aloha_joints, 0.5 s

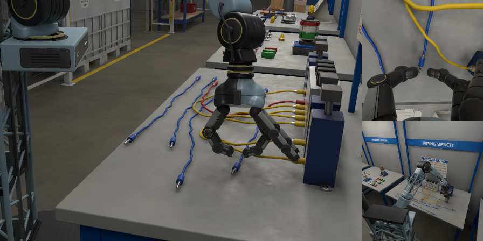R joints 27 44 -17 101 7 28 -27, 587 -484 879, 1 -20 -98, 96 -28 7, 19, tips 0 -22 158, 30 125 157, 0 20 160, -30 123 159. Torso joints 523. Base. Camera 368 -1426 1293, 9 94 -33, 100 -8 4
[0.468, 0.772, -0.294, 1.765, 0.114, 0.495, -0.475, 0.12, 0.000, -0.022, 0.158, 0.030, 0.125, 0.157, 0.000, 0.020, 0.160, -0.030, 0.123, 0.159, 0.523, 0.000, 0.000, 0.000]

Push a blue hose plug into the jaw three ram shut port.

[0.453, 0.788, -0.296, 1.771, 0.107, 0.476, -0.471, 0.12, 0.000, -0.022, 0.158, 0.030, 0.125, 0.157, 0.000, 0.020, 0.160, -0.030, 0.125, 0.157, 0.523, 0.000, 0.000, 0.000]
